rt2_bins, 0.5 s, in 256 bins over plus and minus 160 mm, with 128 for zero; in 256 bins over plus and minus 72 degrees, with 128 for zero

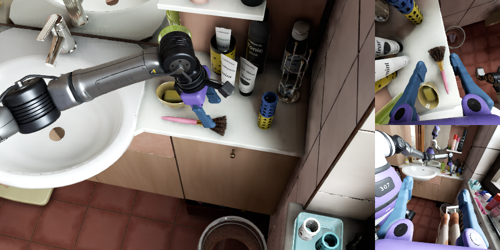R 483 -96 320, -29 95 -8, 95 28 -12, 100. L 462 746 83, 31 4 -95, 14 -99 0, 53. Camera 634 292 910, -22 42 -88, 93 36 -7

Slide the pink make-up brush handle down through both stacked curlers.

0 128 128 128 128 128 128 0 136 129 104 128 128 128 119
